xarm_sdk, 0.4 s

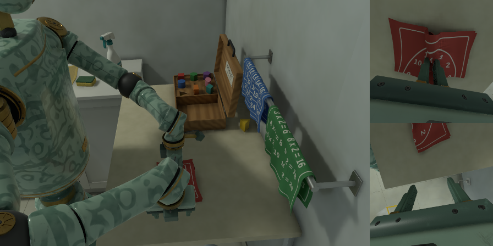R 420 -295 150, 1 34 -94, 100 -1 0, 69. L 438 -57 52, 0 0 -100, -2 -100 0, 10. Base. Camera 437 -788 805, 4 80 -60, 100 -8 -4
right.set_servo_cartesian([420.4, -294.7, 150.2, 179.9, -20.0, 89.3])
right.set_gripper_position(534)
left.set_servo_cartesian([438.0, -57.1, 52.0, 179.9, 0.3, -1.1])
left.set_gripper_position(79)
base.move(0.0, 0.0, 0.0)

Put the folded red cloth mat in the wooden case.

right.set_servo_cartesian([420.3, -294.8, 150.1, 179.9, -20.0, 89.3])
left.set_servo_cartesian([441.4, -52.5, 87.7, 179.9, 0.4, -1.1])
left.set_gripper_position(42)
